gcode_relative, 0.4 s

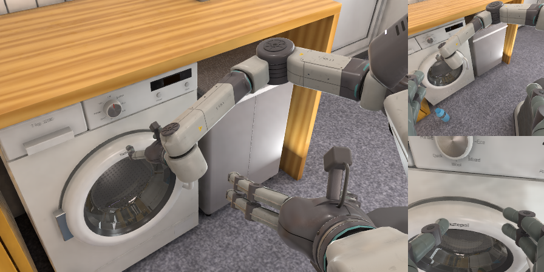R 811 -302 696, 67 -67 -33, -67 -73 13, 68, tips 0 -44 145, 12 42 147, -12 42 147. L 466 139 998, 19 -85 -49, -98 -14 -14, 126, tips 0 75 145, 12 -74 147, -12 -74 147. Camera 535 471 1342, 10 -78 -62, -99 -13 0

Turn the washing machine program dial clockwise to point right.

T1 G91 G1 X25.1 Y7.7 Z56.1 A-9.9 B-8.5 C0.9 S68.2
T2 G91 G1 X0.2 Y0.5 Z-0.2
